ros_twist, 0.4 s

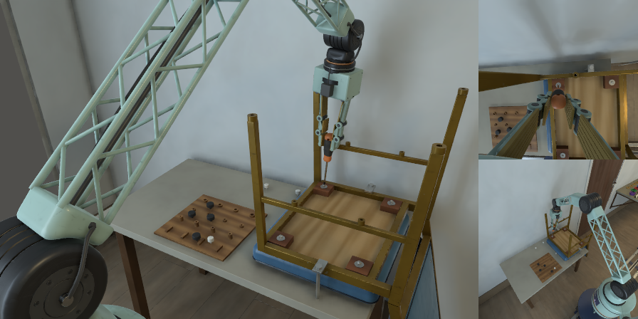R 606 -727 286, 10 3 -99, -85 -52 -10, 32. Base. Camera -447 -189 803, 87 -20 -44, -25 -97 -6

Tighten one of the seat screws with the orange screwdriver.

twist: {linear: {x: 0.010, y: 0.002, z: 0.001}, angular: {x: 0.19, y: 0.02, z: -1.56}}
gripper: {position: 0.000}
cmd_vel: {linear: {x: 0.000, y: 0.000}, angular: {z: 0.000}}
